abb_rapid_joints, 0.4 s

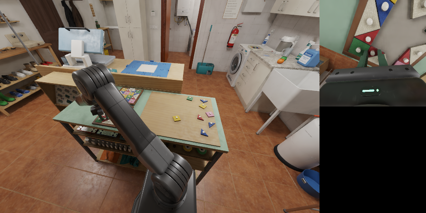R joints -64 58 61 0 61 29, 394 539 28, 0 0 -100, 57 -82 0, 28. Torso joints 478. Base. Head 11 42. Camera -87 20 666, 73 14 -67, 20 -98 0
MoveAbsJ [-64.1,57.6,61.2,0.0,61.0,29.3], vmax, fine, tool0;
g_MoveTo 28.0;
Set_torso [477.5];
Set_base [0.0,0.0,0.0];
Set_head [11.3,41.9];

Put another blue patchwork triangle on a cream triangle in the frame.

MoveAbsJ [-63.9,55.1,61.7,0.0,63.0,29.0], vmax, fine, tool0;
Set_base [0.0,0.1,0.0];
